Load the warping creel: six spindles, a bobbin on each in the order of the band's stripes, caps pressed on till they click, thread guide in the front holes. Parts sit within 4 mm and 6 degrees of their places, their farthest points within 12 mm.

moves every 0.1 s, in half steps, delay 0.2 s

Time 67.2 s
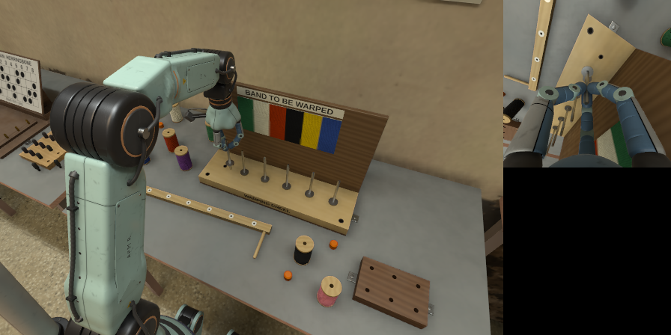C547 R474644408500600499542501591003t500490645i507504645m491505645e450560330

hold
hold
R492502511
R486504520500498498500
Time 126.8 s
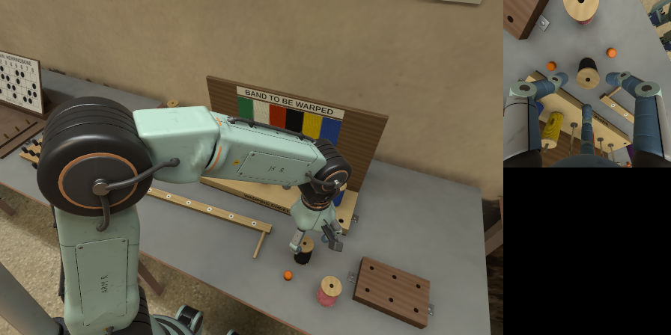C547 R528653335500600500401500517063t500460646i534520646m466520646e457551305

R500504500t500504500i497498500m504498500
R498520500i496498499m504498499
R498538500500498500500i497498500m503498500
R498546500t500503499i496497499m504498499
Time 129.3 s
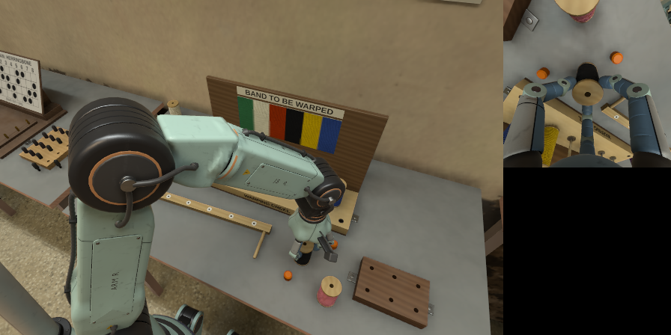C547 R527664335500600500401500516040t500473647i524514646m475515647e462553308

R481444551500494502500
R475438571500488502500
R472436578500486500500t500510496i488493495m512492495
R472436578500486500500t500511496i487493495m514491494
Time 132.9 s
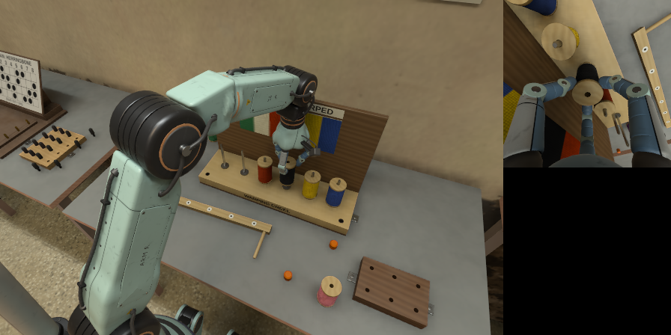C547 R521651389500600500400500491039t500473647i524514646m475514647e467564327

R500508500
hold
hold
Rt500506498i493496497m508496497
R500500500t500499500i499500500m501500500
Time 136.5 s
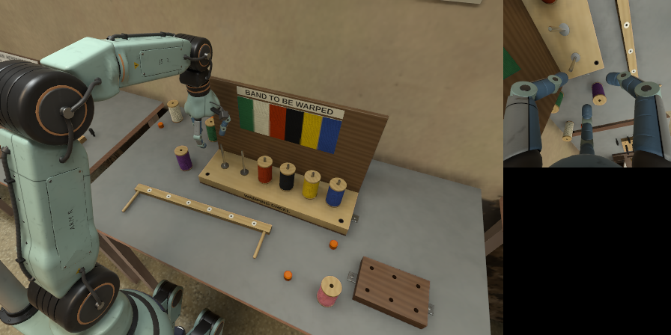C547 R459636411500600500404500472064t500460647i534520647m465520647e420554337

B503522500
B502517500
B502512500
B501506500
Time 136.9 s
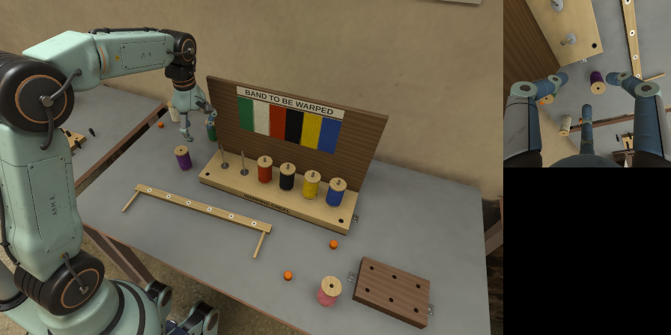C547 R450636417500600500404500472064t500460647i534520647m465520647e412554343

hold
hold
hold
hold
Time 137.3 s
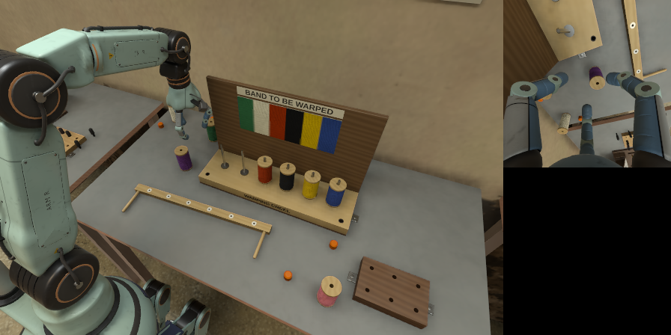C547 R448636418500600500404500472064t500460647i534520647m465520647e411554343

R497502504
R482512519
R466522538
R456530565500498500500
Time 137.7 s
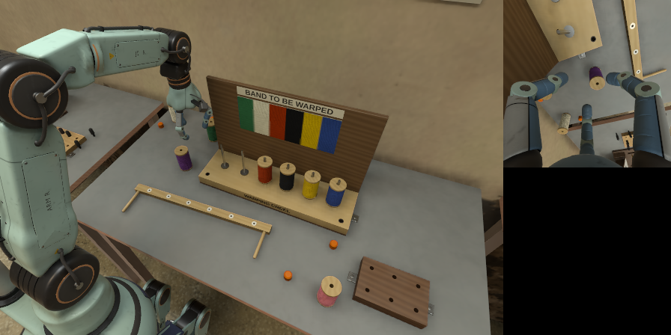C547 R448636419500600500404500472064t500460647i534520647m465520647e411554344

R455532583500496500500
R464528595500494500500
R477524602502494500500
R500522602502496500500
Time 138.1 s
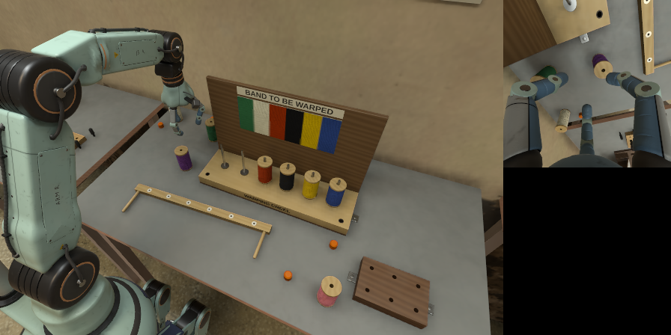C547 R439642434500600499405500470064t500460647i534520647m465520647e412561357

R524522595502496500500
R554526574502496500500
R578530549
R580530520502498500500
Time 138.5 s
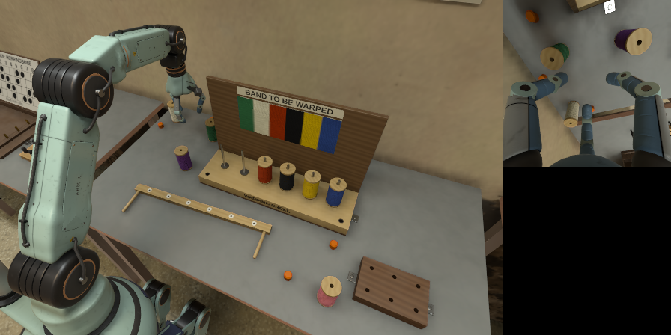C547 R442648456500600499406500466064t500460647i534520647m465520647e416576375

R561526500
R532514494
hold
R500500500
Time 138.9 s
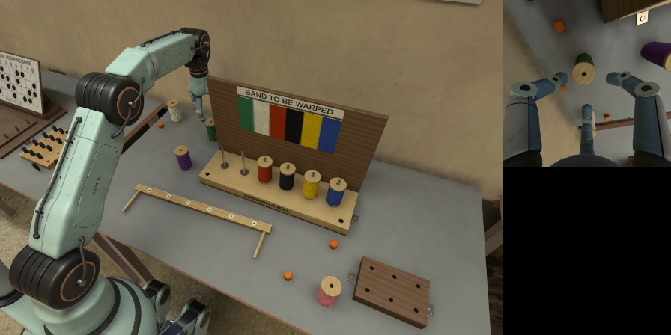C547 R455653458500600500406499465064t500460647i534520647m465520647e423584379

R500500500
R500504500t500504500i496498500m504498500
R500520500t500504499i495497499m505497499
R500536500t500504500i497498500m504498500
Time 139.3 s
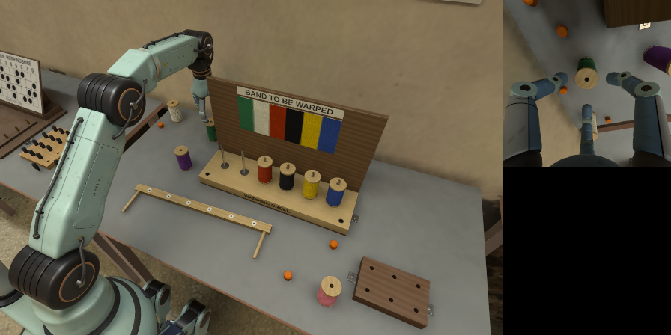C547 R455653459500600500406500465064t500460647i534520647m465520647e423584379

R502544500t500504499i495497499m505497499
R502542500t500499500i500500501m501500500
R500530498t500499500i501500500m500501500
R500520500t500499500
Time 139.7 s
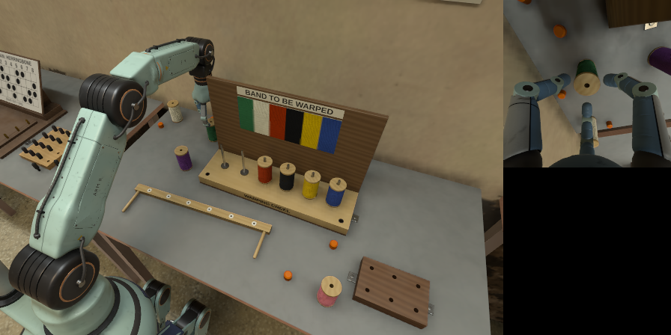C547 R456661459500600500406500465053t500465646i530517646m470517646e423585380

hold
Rm499500500
hold
hold
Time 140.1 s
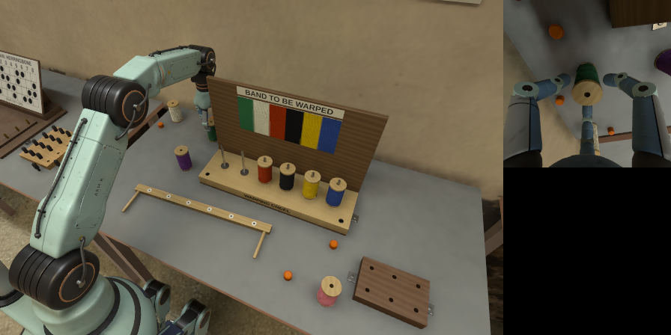C547 R456664459500600500406500465055t500464646i531518646m470518646e423586380

Rt500504500i496498500m504498500
R500500500500502498500
Rt500504500m504498500
R500500500500500500500t500504500i496498500m504498500
Rt500504500i496498500m504498500
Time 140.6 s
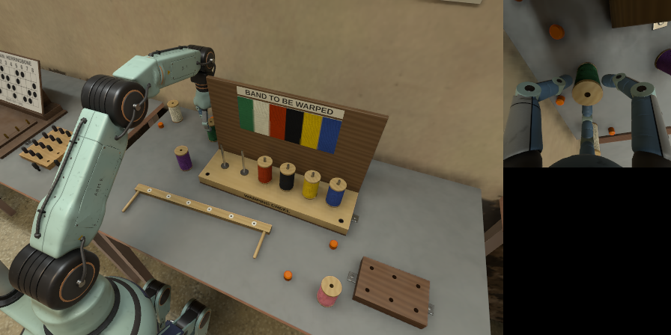C547 R456664459501600500406501466047t500468646i528516646m473516646e423585380

Rt500504500i496498500m504498500
Rt500504500i496498500m499500500
Rt500501500i498499499m502498499
Rt500504498i493496497m508495497
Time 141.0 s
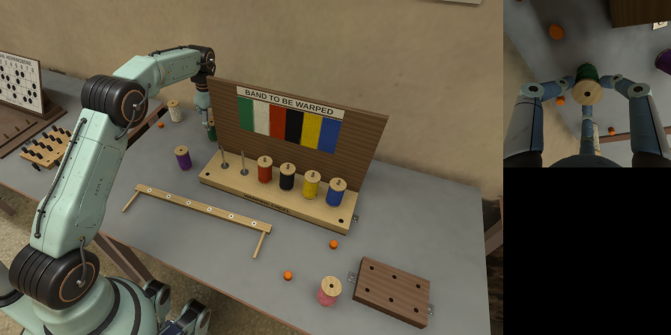C547 R456664459500600500406500466042t500471646i525515647m474515647e423586380

Rt500508497i489493495m514492495
Rt500510496i487492495m515492494
hold
hold
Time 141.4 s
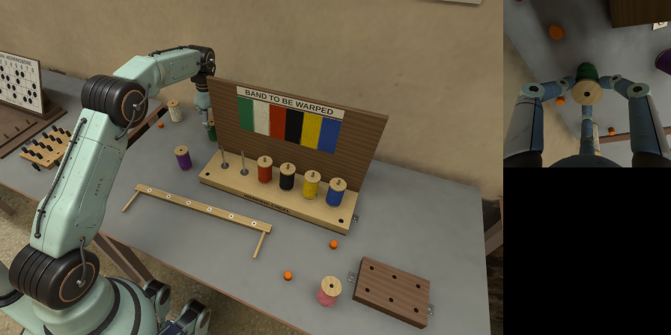C547 R456665459500600500406500466040t500472646i524513646m476514646e423586380

hold
R485476503
R468452506
R444438497
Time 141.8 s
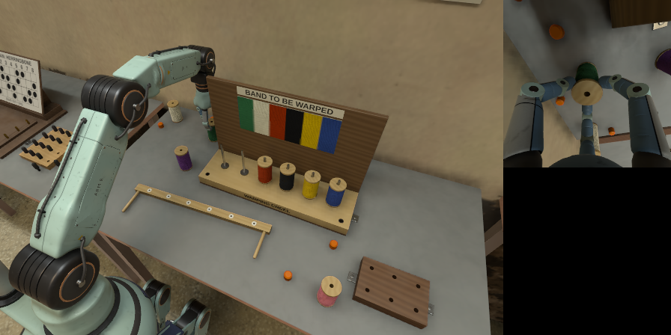C547 R455663459500600500406500466039t500472646i524513646m476514646e423585380

R428436481
R433438456
R448442432
R470446416
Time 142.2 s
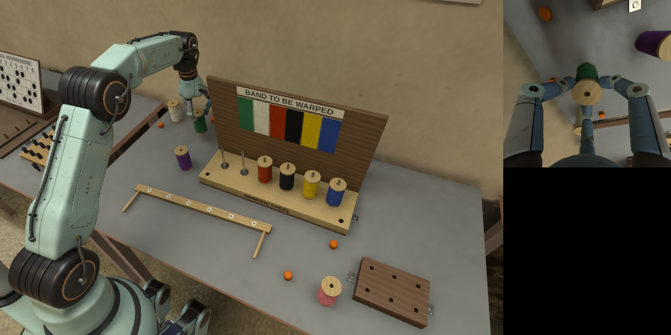C547 R441650455501600500406501466039t500472646i524513646m476514646e415574373

R492450407
R515456405498504502500
R533458407498508502500
R552458415498518500500
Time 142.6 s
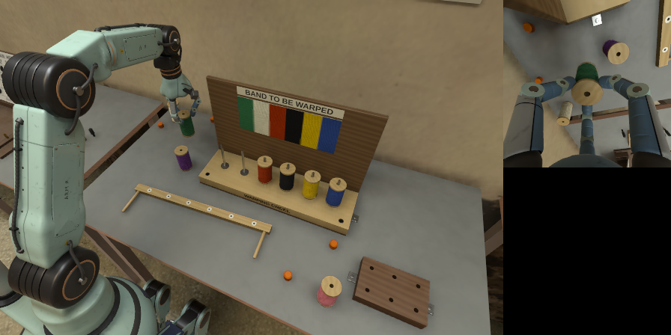C547 R439638433500600501405501467039t500472646i524513646m476514646e411559355

R568458426498526500500
R582460447498530500500
R592462468498528500500
R582474490498518500500
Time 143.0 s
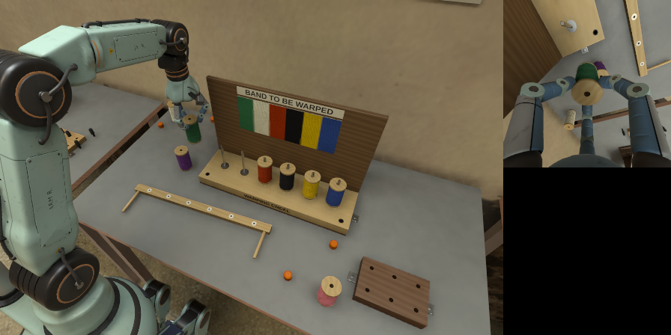C547 R452630420500600500401501483039t500472646i524513646m476514646e412554344

R562484505
R535492507
Ri487494495m513492495
hold
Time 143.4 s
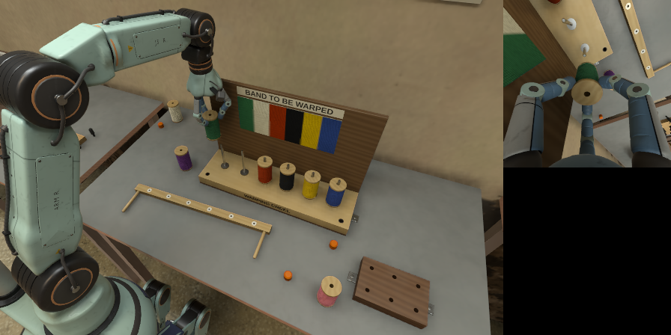C547 R466626419500600500400500491039t500472646i524513646m476514646e417557348

R500500500
R502500498
R509502484
R518504471502500498500
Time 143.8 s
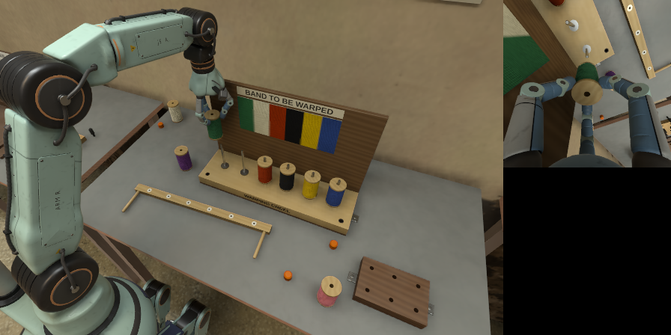C547 R466626418501600500400501491039t500472646i524514646m476514646e417557348

R519504469
R515506477
R509508487
R503508496
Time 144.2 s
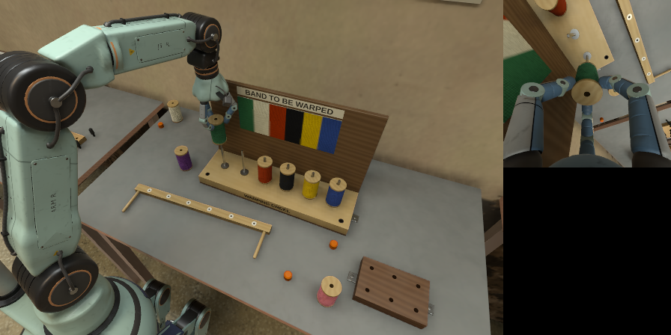C547 R469627413501600501400501491039t500472646i524514646m476514646e417555345

R500508500
R500510500
R500514500
R498514500
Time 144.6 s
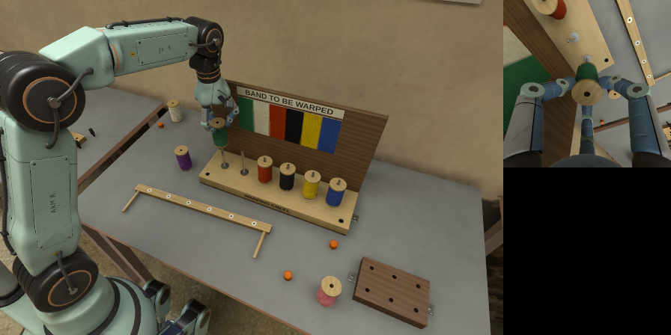C547 R470629412501600501400501491039t500472646i524514646m476514646e417556345

R498508500
R500502500
hold
hold
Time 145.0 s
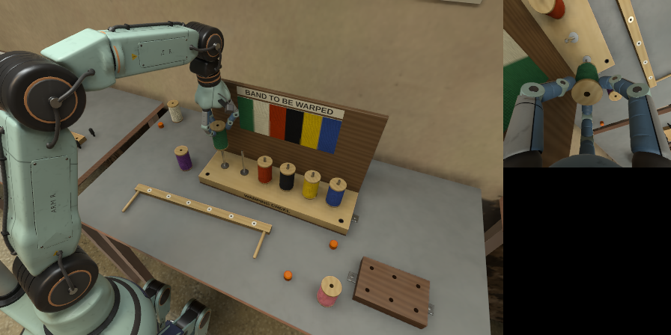C547 R470631412501600500400501491039t500472646i524514646m476514646e417556345

R500532500
R500564502
R500582502
R500584500
R500572498
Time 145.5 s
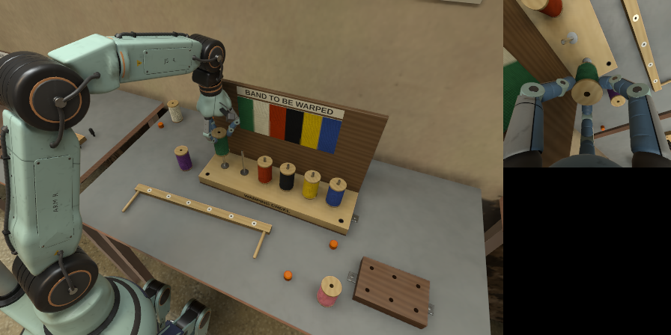C547 R470645413501600500400501491039t500472646i524514646m476514646e418557347

R500556500
R500528500
hold
hold
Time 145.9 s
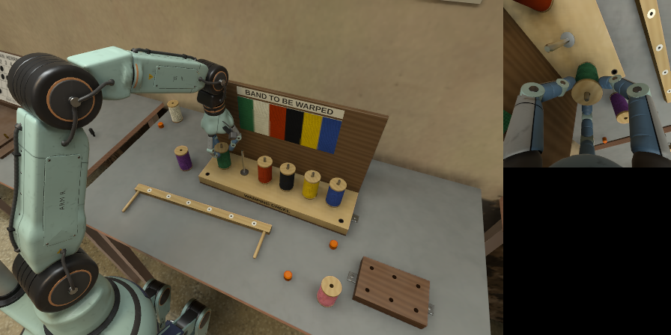C547 R470655413501600500400501491039t500472646i524514646m476514646e420559350

R500502500
Rt500507498i490495497m511495496
Rt500502499i497498499m504498499
Rt500499500i501501500m499500500
Rt500497500i503502500m497501500
Rt500495500i504503500m496502500
Rt500490500i509505500m491505500
Rt500492500i507504500m493505500
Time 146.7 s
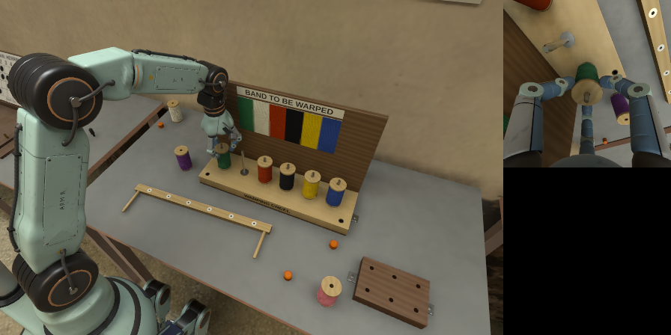C547 R470655413501600501400501491044t500470646i526515646m474515646e420559350

Rm495503500
Rt500499501
hold
R500494500
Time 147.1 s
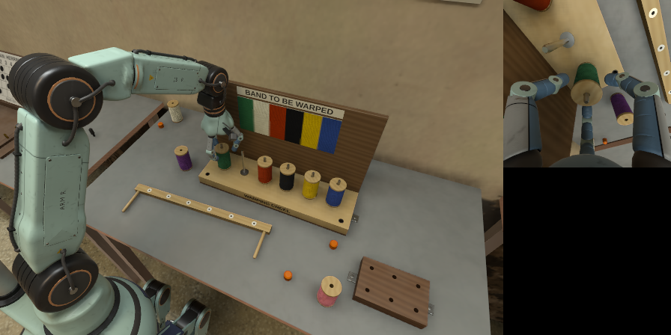C547 R470655413501600501400501491061t500461646i533519646m466519646e420559350

R500468500
R493442503
R462438517502500498500
R428452532504500499500
R409470545504500499500
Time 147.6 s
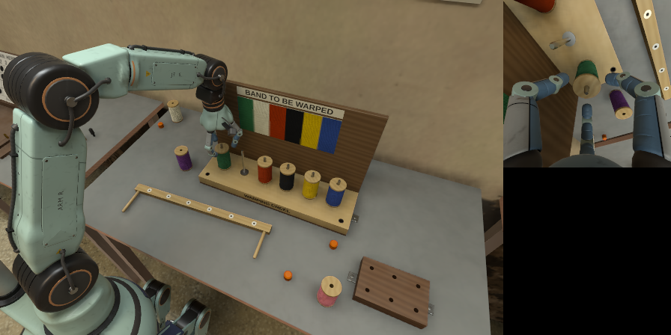C547 R469647413502600501400502491061t500461647i533519646m466519646e417557347

R406486550507500497500
R409496557507498497500
R412502562509500498500
R419508569509500498500
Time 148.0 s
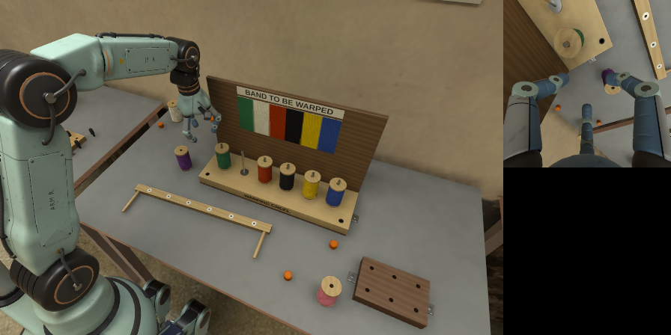C547 R449641423504600505400504491061t500461647i533519646m466519646e411555346

R424514574508500500500
R434520584509500498500
R445522591509500498500
R452522594509498498500
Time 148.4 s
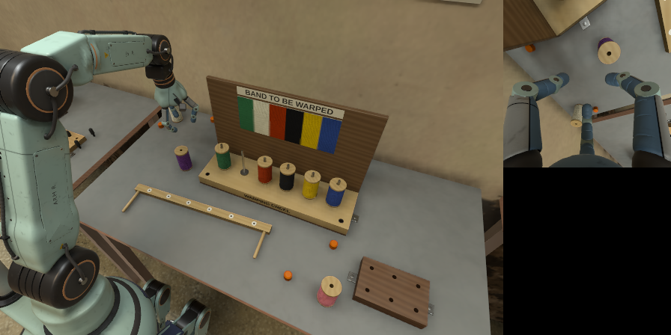C547 R431644441506599511401507492061t500462647i533519646m466519646e408558354

R460524598509500498500
R466524597509500498500
R466524599509500498500
R466522599
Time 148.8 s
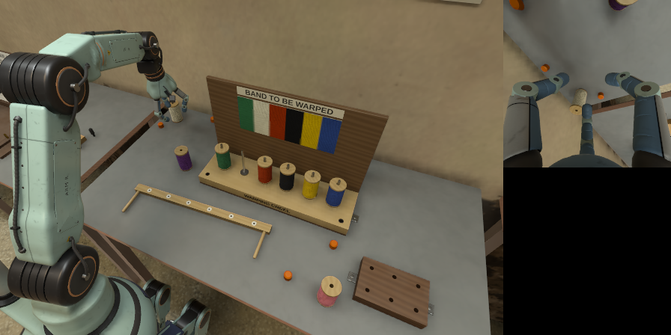C547 R423648460508598516401510492061t500462647i533519646m466519646e406568369

R464520597
R468518579
R474514558
R485508532
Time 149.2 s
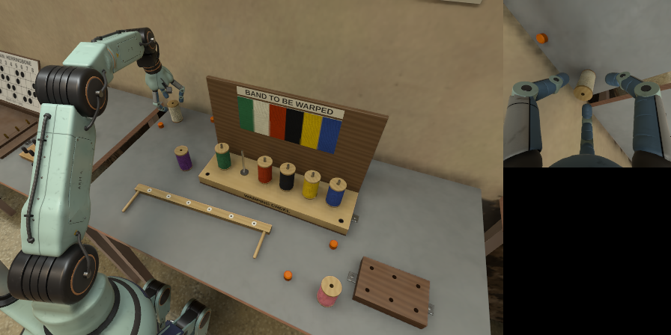C547 R415652481509598518401510492061t500462647i533519646m466519646e403585385

hold
hold
hold
hold
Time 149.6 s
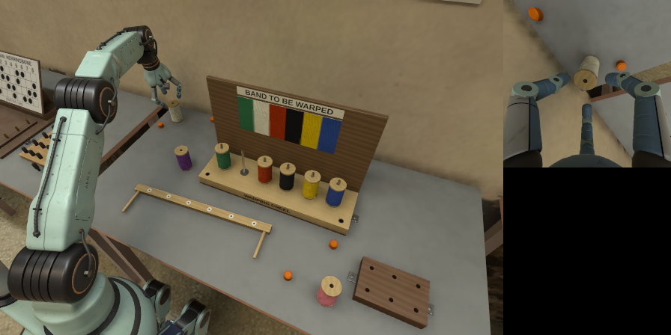C547 R412654487509598519401511492061t500462647i533519646m466519646e402590389

hold
R503518507
R504536511
R504544511
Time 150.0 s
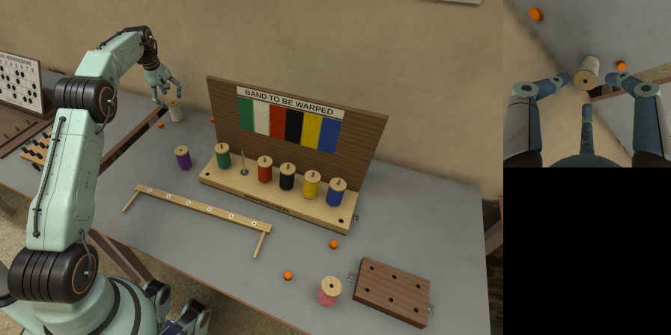C547 R412655487509598519401511492061t500462647i533519646m466519646e402591389

R502540509
R503528507
R502520502
hold
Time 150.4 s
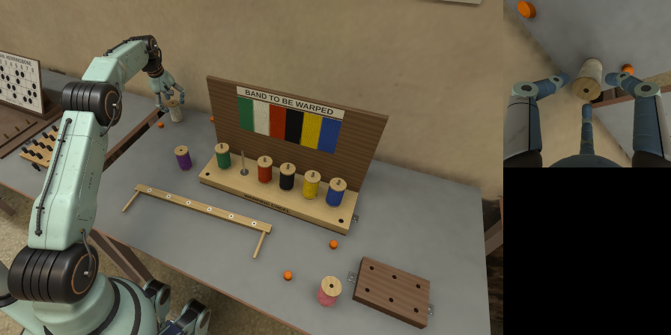C547 R413663489509598519401511492061t500462647i533519646m466519646e402595392

R500502500
hold
hold
R500500500500498500500t500505500i496498500m504498500
hold
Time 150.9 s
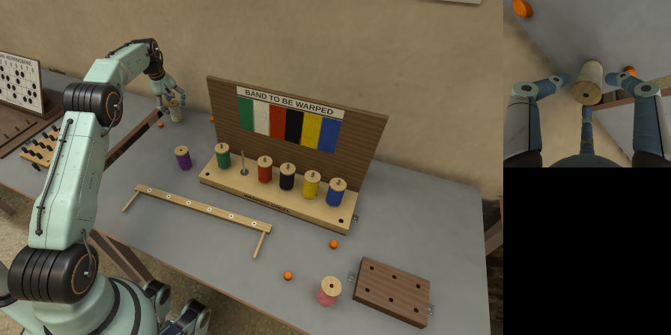C547 R413664489509598519401511492061t500462647i533519646m466519646e402596392

Rt500506500i496498500m504498500
Rt500506500i497498500m504498500
R500498502t500505500i497498500m504498500
Rt500506500i497498500m504498500
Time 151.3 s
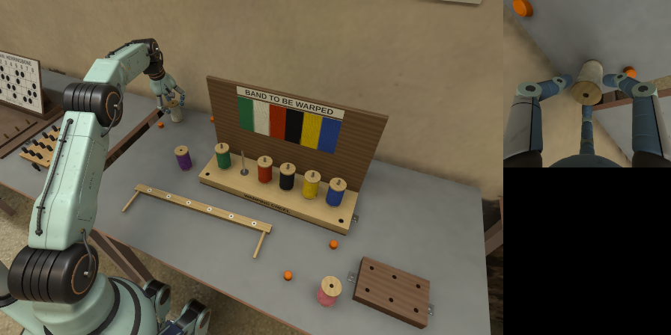C547 R413664489509598519401511491051t500468647i529517646m470517646e402595392

Rt500505500i497498500m504498500
Rt500503500i497498500m504498500
Rt500500499i497498500m499500500
Rt500504499m503498499
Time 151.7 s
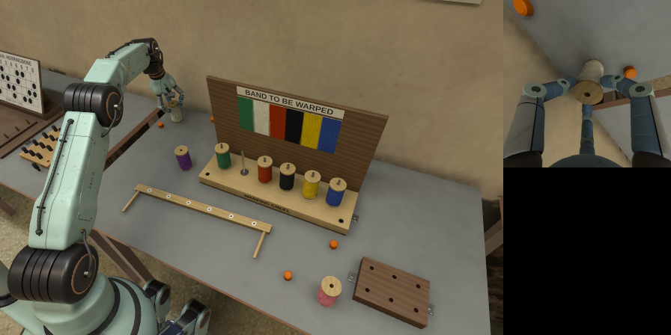C547 R413664490509598519401511491043t500473647i526516646m474516647e402596392

Rt500509497i493496498m509495497
Rt500513495i488493495m515492494
Ri487492494m515491494
Rt500508497i491495496m509493496
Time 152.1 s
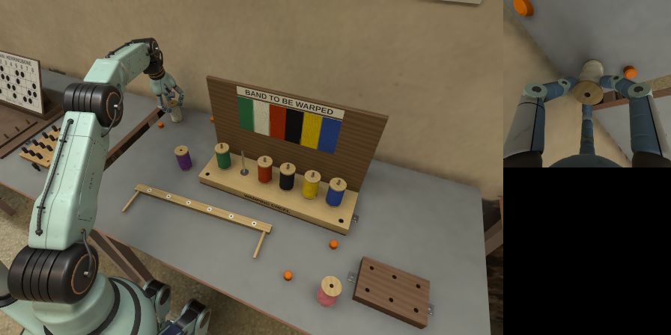C547 R413664490509598519401511491040t500475646i525515646m475516646e402596392

R501498496t500509497i489493496m511492496
R506484479t500510497i488493496m513491495
R515466458t500511496i488492495
R524458431
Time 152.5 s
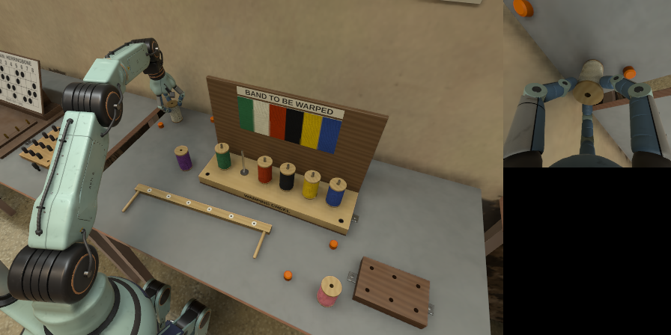C547 R414663488509598519401511491040t500475646i525515646m475515646e403593390

R531458410
R534460403
R536456401
R540454406
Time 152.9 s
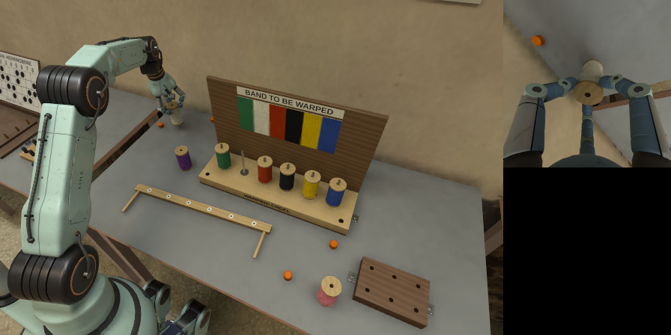C547 R421653468509598520401511491040t500475646i525515646m475515646e405573375

R541450408
R544448413
R548446414
R553446419
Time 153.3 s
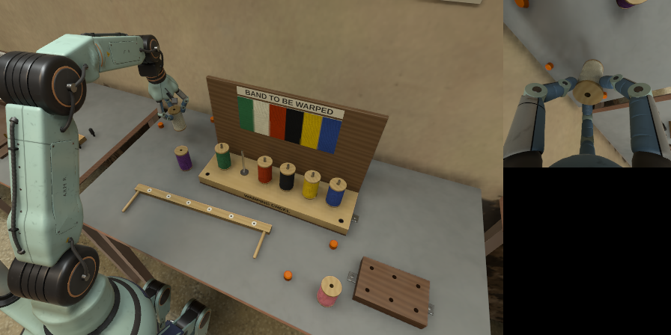C547 R429644450509598520401511491040t500475646i525515646m475515646e407559356

R558446424
R565446430
R573448431
R580454437500502500500
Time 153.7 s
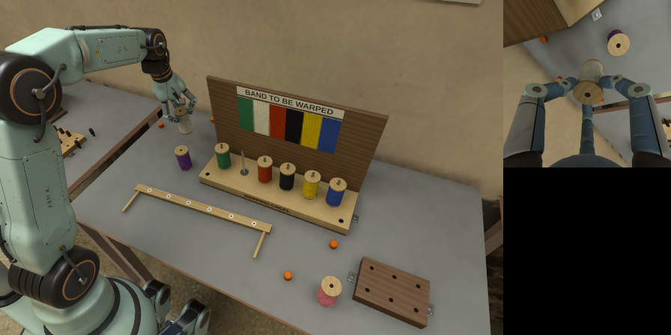C547 R441633433509598519401511491040t500475646i525515646m475515646e407552342

R587460442
R594468448
R597478452498500500500
R601490455
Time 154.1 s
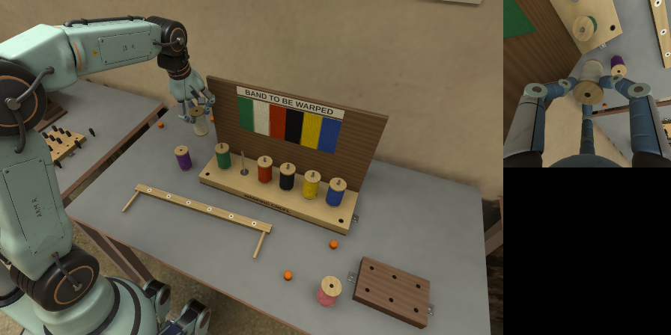C547 R459624420508598520401510492040t500475646i525515646m475515646e408550336

R600498459
R584506468
R562512478
R533510486
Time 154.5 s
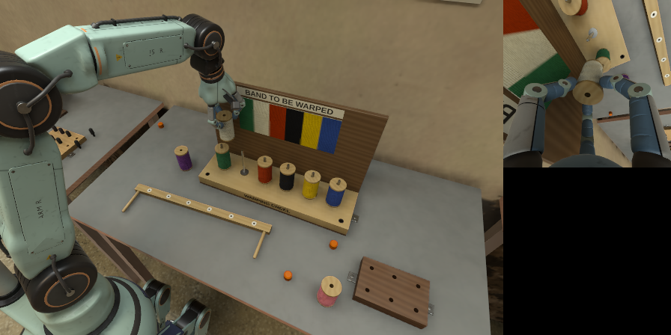C547 R482623411508598519401510492040t500475646i525515646m475515646e415553338

hold
hold
hold
R506508489498500500500
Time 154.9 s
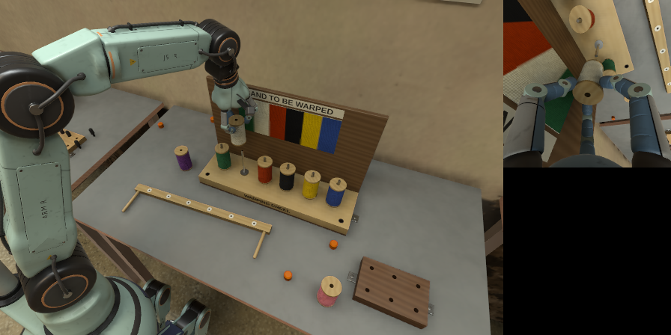C547 R484624409509598519401510492040t500475646i525515646m475515646e417553339

R513516478496500501500i487493494
R513514478
R508510483
R504508489
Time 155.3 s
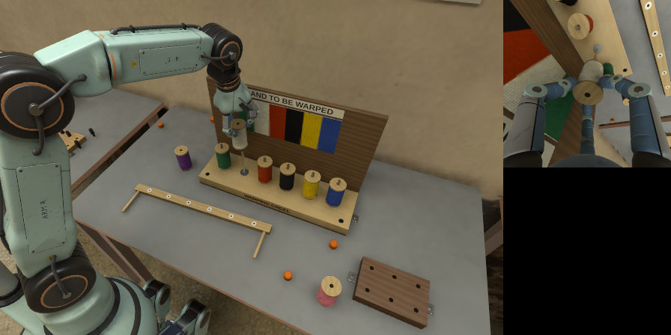C547 R486627406508598517401510491040t500475646i525515646m475515646e417553339

R501508496
R500510500
R500512502
R500512500
